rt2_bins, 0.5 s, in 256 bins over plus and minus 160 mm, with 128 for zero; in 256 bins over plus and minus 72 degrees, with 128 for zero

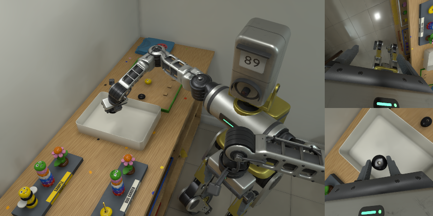R 321 -535 146, -4 -49 -87, -100 9 0, 43. L 358 186 400, 0 0 -100, 0 -100 0, 110. Base. Camera 720 382 1069, -44 -58 -69, -80 61 1

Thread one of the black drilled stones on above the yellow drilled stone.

0 179 206 143 127 128 153 174 128 128 128 128 128 128 0 128 128 128
